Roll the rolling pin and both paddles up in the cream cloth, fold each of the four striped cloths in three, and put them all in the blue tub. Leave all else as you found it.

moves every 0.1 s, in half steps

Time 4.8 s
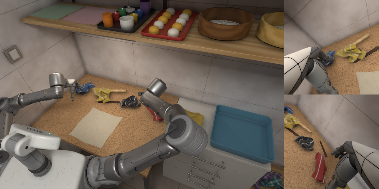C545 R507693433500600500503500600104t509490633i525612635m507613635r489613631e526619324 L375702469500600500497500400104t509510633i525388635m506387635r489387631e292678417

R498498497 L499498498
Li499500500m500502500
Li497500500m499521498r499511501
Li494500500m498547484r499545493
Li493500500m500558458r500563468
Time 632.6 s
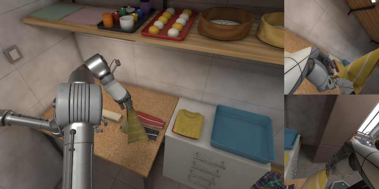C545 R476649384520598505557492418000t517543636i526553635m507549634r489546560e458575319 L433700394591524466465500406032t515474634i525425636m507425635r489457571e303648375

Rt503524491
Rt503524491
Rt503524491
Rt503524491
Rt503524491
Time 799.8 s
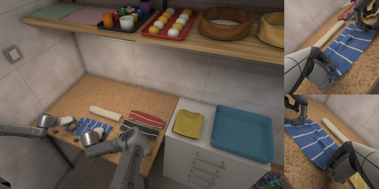C545 R417749404500600501513499599005t518544630i525566633m507564632r489544568e483656340 L367749426501600500433500425009t517460631i525434633m507434632r489456568e293647363

Rt498498502i500498501m500500501r500500497 Lt499497499r500500497
Rt498495502r500501497 Lt498501501m500501501r500500497
Rm500500501r500501497 Lt498503502i500501501r500499497
Rt499496501m500500501 Lt498505502i500500501m500499501r500499497
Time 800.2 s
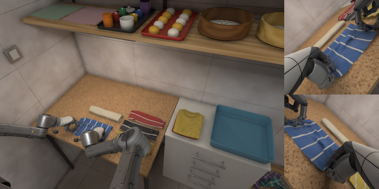C545 R417749404500600501513499599008t517540632i525566634m507564633r489545564e484656340 L367749425501600500433501425007t517459631i525435634m507436633r489456564e293648363

Rt499496501m500501501r500501499 Lt498505502m500499501
Ri500500501r500500501 Lr500499500
Rt499497501r500500503 Lt499504501i500499501m500499501r500500502
Rr500499504 Lr500500503
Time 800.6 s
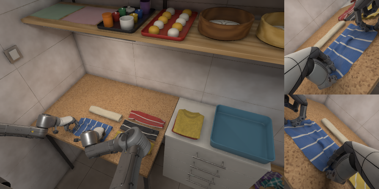C545 R417749404500600501513499599013t516536633i525565635m507565634r489545564e484656340 L367749425501600500433501425010t517462633i525436634m507435634r489455563e293648363

Rt499498501i500501500m500501501 Lt499504501m500499501r500501503
Rr500499502 Lr500501503
Rt500503500i500499500m500499500r500500502 Lt499500500i501500500m500501500
Rt500508498i500496499m500497499r500500501 Lt500494498i500503499m500504499
R502502496t501514496i499493498m500493498r500501497 L501504497t501488496i499506498m499506498r500499498
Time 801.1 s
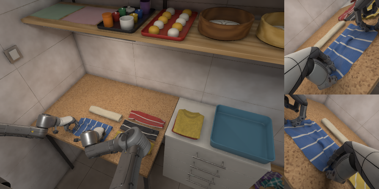C545 R417749403500600501513499599012t516537634i525566635m507564635r489544568e484656340 L367749425501600501433501425011t516463633i525436635m507436634r489456567e293648363

Rt501515495i499492497m500493497 Lt501487496i499506498m499506498r500500497
Rt500509497i499493498 L500504496t500492498i499506499r500499497
R500502496t500507498i499494499m500496499r500501497 L497504495t499496499m500502499r500499497
Rt500507498 Lt499497499i500505499m500503499r500499497
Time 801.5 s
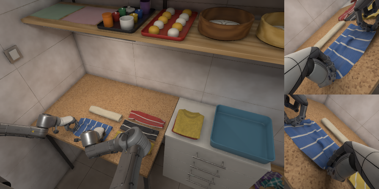C545 R417749404500600501513499599000t518545631i525562634m507560633r489545564e484656340 L367749426501600501433501425000t518453630i525439634m506441633r489455564e293648363

R500504496t500508497i499494498r500501497 Lt499496499i500506498
Rt500509497i499493498m499495498r500501497 Lt499496499m500503499r500499498
Rt500509497i499493498 Lt499496499m500504499
Rt500509497 L499506494t499495499i499505499r500499499
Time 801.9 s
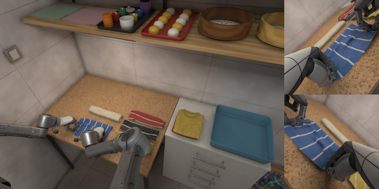C545 R417749404500600501513499599000t518545632i525561635m506559634r489547560e484656340 L367749426501600501434501425000t518452631i525441634m506442633r489454561e293648363

Rt500509497i499493498m500495498 Lt499495499
R500502496t500510497 Lt499495498i499505499m500504499
Rt500510497i499492498 Lt500494497i499506498m500505498
R500504496t500510496 Lt500494497
Rt500510496m499494498 L497506495t500493498i499506498
Rt500511496i499491497 Lt500494498
R500504496t501511496 Lt500494498
Rt501511496m500494497 Lt500494498m500505498
Rt501512495 Lt500494498
Rt501512495 Lt500494498
Rt501512495 Lt500493497i499506498
Rt501512495 Lt500493497m500506498
R500500496t501512495 L499502494t500493497
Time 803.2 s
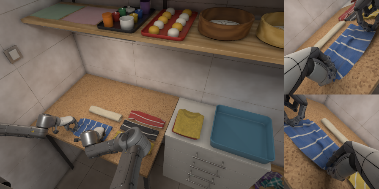C545 R417749404500600501513499599000t518545633i526560635m507558634r489547560e484656340 L367749426501600501434501425000t518452631i525442634m507442634r489454560e293648363

R500496496t501512495 L499498494t500493497
R501490497t501512496 L500492496t500493497i498506498
R501486497t501512496 L499488498t500493497
R503482498t501512496 L502484499t500492497
